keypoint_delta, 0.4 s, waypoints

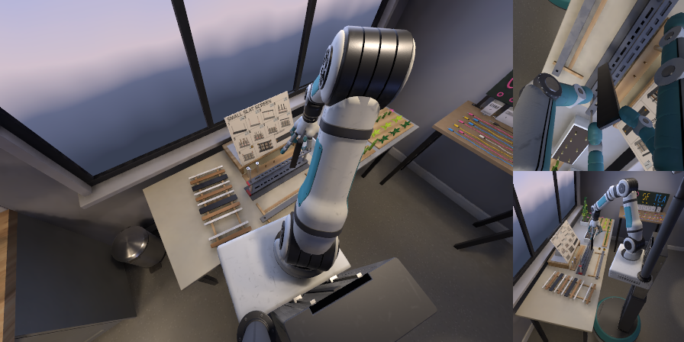R 207 656 582, -1 100 0, -18 0 98, 42, tips 0 -24 143, 100 -33 140, 22 23 145, -22 22 145, -89 -29 145. Base. Camera 1015, 0 83 55, 100 0 0

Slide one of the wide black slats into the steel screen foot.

R536486553510500518492499481t500500500i501501500m493498498r507499498l500500500 B500500500
